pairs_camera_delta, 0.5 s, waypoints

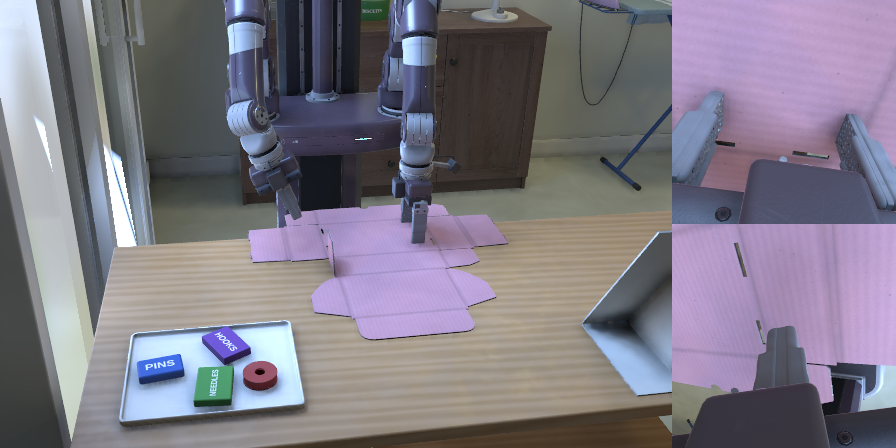R -85 -26 1541, 38 81 45, -91 41 5, 0. L 165 7 1599, -1 89 46, -15 -46 88, 87. Base. Camera 1514, 1 -89 -46

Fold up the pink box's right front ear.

R: position x=-48 y=+3 z=+93 rotation rx=+3.0 ry=+1.1 rz=-5.0 | L: position x=+1 y=+6 z=+3 rotation rx=+0.4 ry=-0.2 rz=-0.2 grip=+1 | base forward=+0 left=+0 turn_left=+0.0
